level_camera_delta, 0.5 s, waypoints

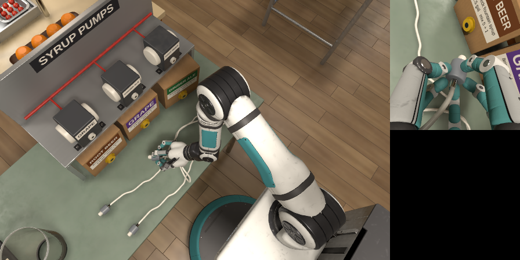R -92 1183 359, -75 66 9, 24 14 96, 25, tips 0 -22 146, 26 -8 146, 11 18 145, -11 14 143, -19 -6 144. Base. Camera 1321, 4 93 38, 100 -4 0

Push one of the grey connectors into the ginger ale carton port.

R570514592501541509485t500504498i493502498m499495498r501500500l502500499
